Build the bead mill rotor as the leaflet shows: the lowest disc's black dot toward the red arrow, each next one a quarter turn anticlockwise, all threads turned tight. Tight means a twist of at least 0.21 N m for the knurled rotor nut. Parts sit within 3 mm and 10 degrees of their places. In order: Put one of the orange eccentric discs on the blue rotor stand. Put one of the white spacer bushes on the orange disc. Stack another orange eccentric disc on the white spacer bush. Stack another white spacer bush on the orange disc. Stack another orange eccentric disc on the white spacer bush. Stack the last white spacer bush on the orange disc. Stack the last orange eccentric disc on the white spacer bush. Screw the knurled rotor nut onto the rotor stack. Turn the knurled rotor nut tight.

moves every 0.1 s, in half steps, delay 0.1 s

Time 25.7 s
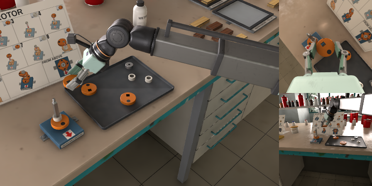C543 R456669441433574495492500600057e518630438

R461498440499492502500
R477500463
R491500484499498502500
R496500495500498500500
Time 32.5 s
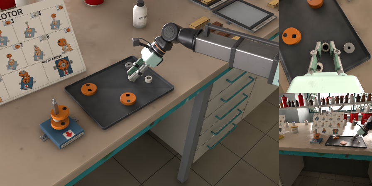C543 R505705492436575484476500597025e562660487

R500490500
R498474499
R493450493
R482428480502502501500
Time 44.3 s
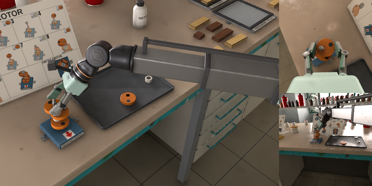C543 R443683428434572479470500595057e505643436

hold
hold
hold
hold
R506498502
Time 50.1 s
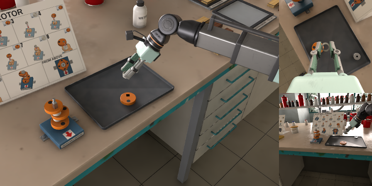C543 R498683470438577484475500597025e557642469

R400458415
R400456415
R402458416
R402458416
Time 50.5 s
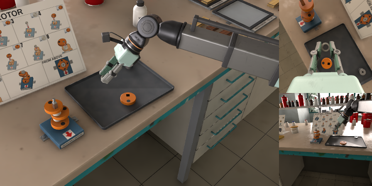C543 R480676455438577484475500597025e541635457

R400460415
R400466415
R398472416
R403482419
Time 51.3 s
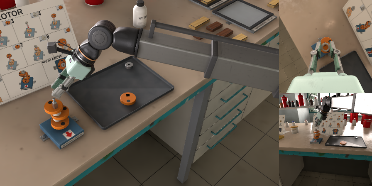C543 R447668428438577484475500597025e508627433

hold
hold
hold
R500508500
R500518500
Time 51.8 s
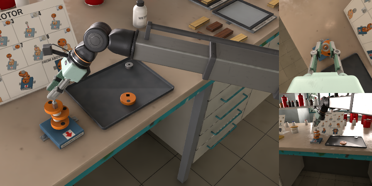C543 R446668426438577484475500597025e505627431

R500528500
R500536500
R500540500
R500542500
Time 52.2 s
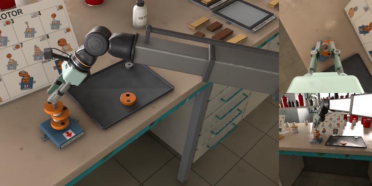C543 R445671426438577484475500597025e505631431

R500536500
R502528501
R502520501
R500512500
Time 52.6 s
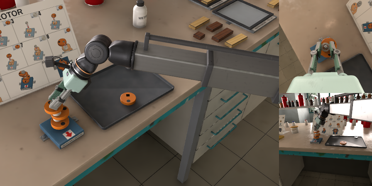C543 R445678426438577484475500597025e506636431

hold
R500502500
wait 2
R500502500500500500517
hold
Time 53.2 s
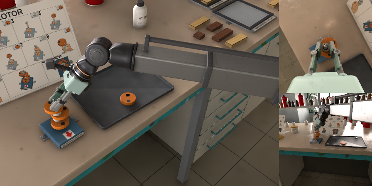C543 R446680426438576484475500597025e506638431

hold
hold
hold
hold
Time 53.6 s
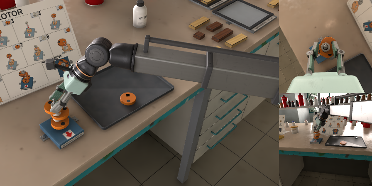C543 R446680426438577484475500597042e506638431

R506496502500498500500
R517492504500494500500
R538486511500486500500
R565480522500478500500
R588488538500468500500
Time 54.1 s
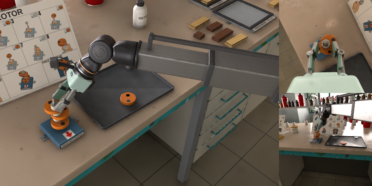C543 R450679427438577481470500596042e508637433

R599506553500462500500
R602526567498460499500
R600538573498460499500
R599542575498460499534
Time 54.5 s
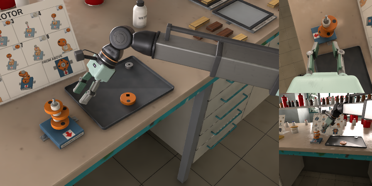C543 R467680437444577468450500587042e521637446

R599542575499458502500
R599544575500458500500
R601544576500458500500
R596542572500462500500
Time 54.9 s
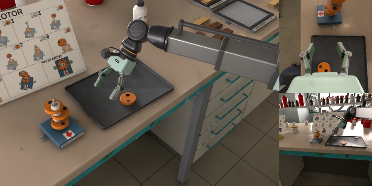C543 R485688450454576455430500571077e533644464

R591540569500464500500
R574534558498470499500
R554524542499478497500
R532514524501486498500
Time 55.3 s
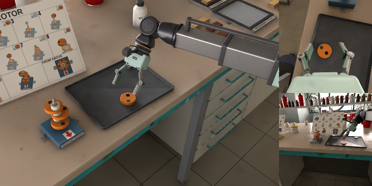C543 R499694461463576446417499556076e542650480

hold
hold
hold
hold
hold
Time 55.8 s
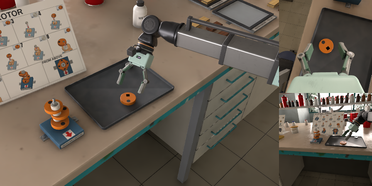C543 R503695464467576444414500551076e544652483

R497508498
R495518494
R492534490
R493544488
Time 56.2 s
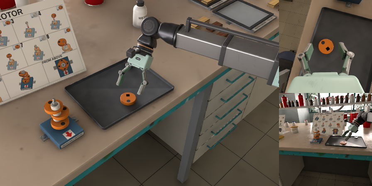C543 R503697463467576444414500551076e543653483

R494542491
R498534496
R500522500
R500512500
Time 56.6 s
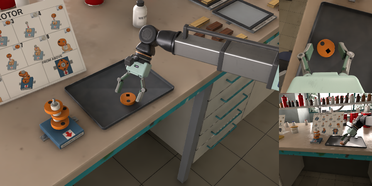C543 R502704462467576444414500551076e542659481

hold
hold
R500500500500500500471
hold
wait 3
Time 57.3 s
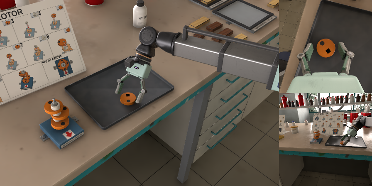C543 R502705462467576444414500551076e542660481

hold
hold
hold
R500498500500500500490
R500488500500504500490
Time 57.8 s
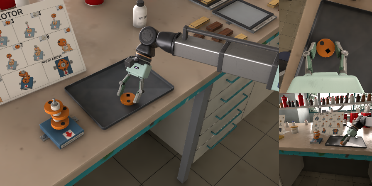C543 R502705462467576444414500551057e542660481

R497472501500508500500
R487444494500518500500
R474422485500528500500
R449418465500536500500
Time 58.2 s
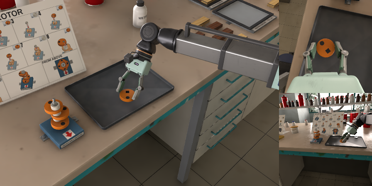C543 R500699461463576447418500557057e543656480

R426424449500538500500
R406432439499540502500
R401436435499540502500
R401438435499540502500
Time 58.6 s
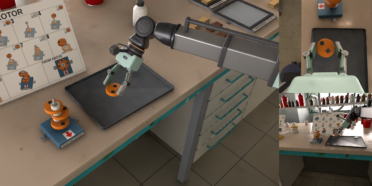C543 R487686453452576457434500575057e539644469

R401440435500540500500
R401440435501540503500
R400442434501540503500
R398450433499540502500
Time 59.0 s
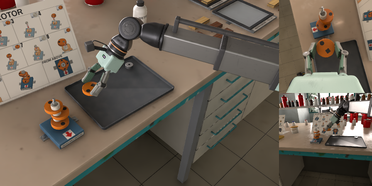C543 R469675441443576470454500589057e527635453

R396460432500540500500
R400476434500538500500
R409488438502534501500
R431496453499526502500
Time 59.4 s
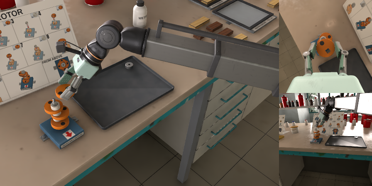C543 R451668429437576485476500597057e513628436

R452500467499516502500
R477500484499508502500
hold
R498500499
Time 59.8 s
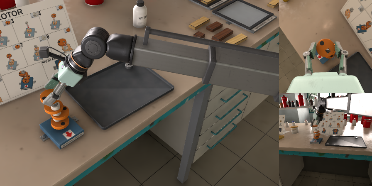C543 R443668424435576491486500599057e504628426

hold
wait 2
R502508501
R501518503
R499530502
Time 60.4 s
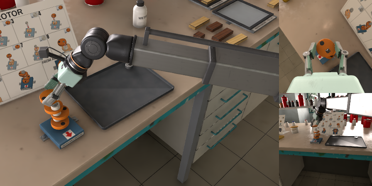C543 R443669424435576491486500599057e504628426

R499536502
R500536500
R500530500
R500520500
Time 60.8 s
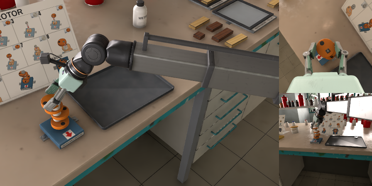C543 R443674424435576491486500599057e504633426

R500512500
hold
hold
R500502500501502498515
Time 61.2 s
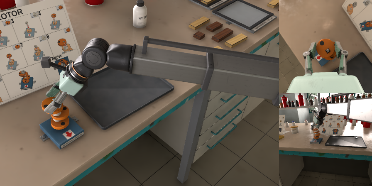C543 R443677424435576491486500599057e504636426

hold
hold
hold
R502500501500498500500
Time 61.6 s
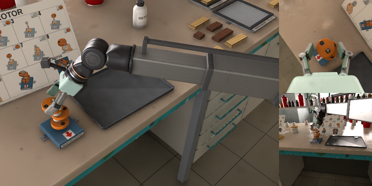C543 R443677424436576492487500599072e504635426

R507496504500496500500
R515492510499490497500
R529486522500482493500
R542482534502474489500
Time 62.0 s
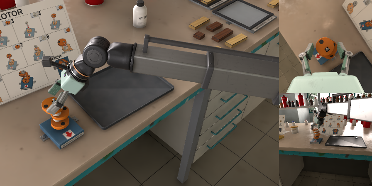C543 R444676425437577489483500599072e505635427

R551484546505466486500
R555488554506462485500
R553502565507458483500
R552512569507458483500
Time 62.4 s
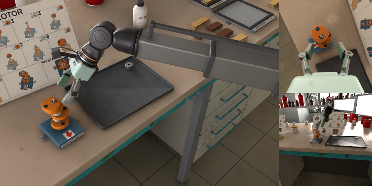C543 R453674433446582480464499593072e508630438

R550520573507458483500
R549522574508460484500
R548524576510460485500
R549522574512458486500
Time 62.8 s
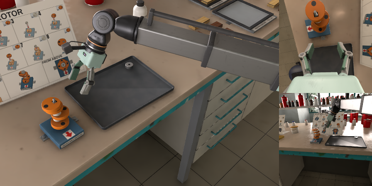C543 R462677446461588472441500581072e508629454

R549522574512458486500
R549522574512458486478
R548524576513460487500
R548522576514460490500
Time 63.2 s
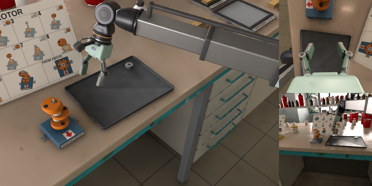C543 R471681460476592470422500563072e508631466

R548522576516460491500
R548522576516460491500
R548522576516458491500
R548522576517458492500
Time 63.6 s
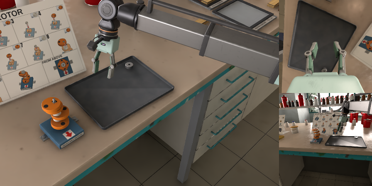C543 R480685473488596474409500541050e509632477

R548522576516458494500
R548522576518460495500
R548522576517460497500
R546522578518460498500
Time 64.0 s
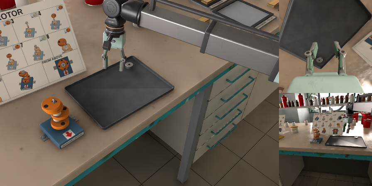C543 R488689487497598482401500517050e512635485

R548522576518460498500
R546522575517460500500
R544520571517462500500
R538518565516464501500
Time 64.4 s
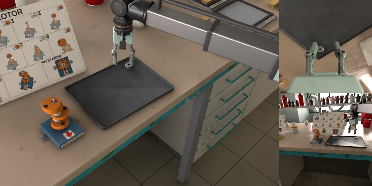C543 R497693500500600492400500492050e518637492

R530512549513474502500
R521508533509482501500
R510504517
hold
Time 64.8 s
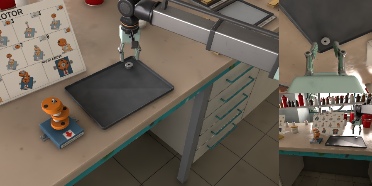C543 R502695509500600500403500476050e523639496

hold
hold
R498508499
R497520501
R497534501
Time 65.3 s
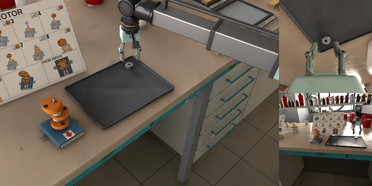C543 R502696509500600500403500476050e523640496

R497544501
R498542499
R500534500
R500522500
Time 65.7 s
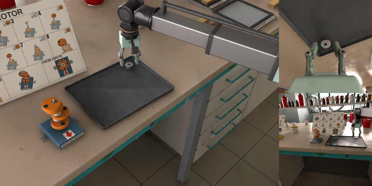C543 R502703509500600500403501476050e523646497

R500512500
hold
R500502500
hold
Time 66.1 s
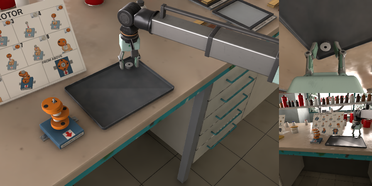C543 R501705509500600500403500476050e523648497

hold
hold
R500498500500500500471
hold
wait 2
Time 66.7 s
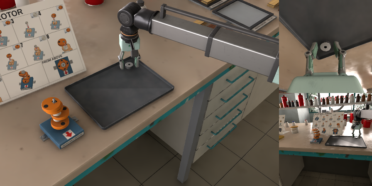C543 R502705509500600500403500476047e523648497

hold
hold
R500500500500498500490
R500492500500496500490
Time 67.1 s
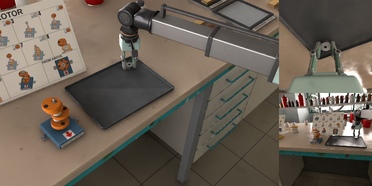C543 R502705509500600500403500476029e523648497

R500480500500490500500
R498460496500482500500
R494444491500472500500
R484438474500464500500
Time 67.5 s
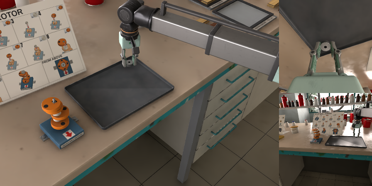C543 R501701509500600500405500468029e523646496

R472442459500458500500
R461454440500456500500
R453462430500456500500
R451466423500456500500
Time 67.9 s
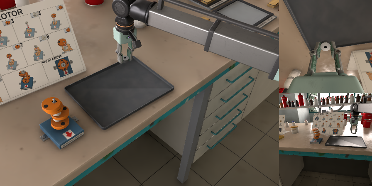C543 R496691501500600500416500445029e519637491

R449468422500456500500
R448470424499456502500
R448468424497456501500
R447468421498456499500
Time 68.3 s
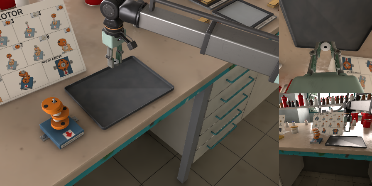C543 R487686487500600500434500425029e511632479

R447468421500456500500
R447470421500456500500
R449470422500456500500
R449468422500456500500
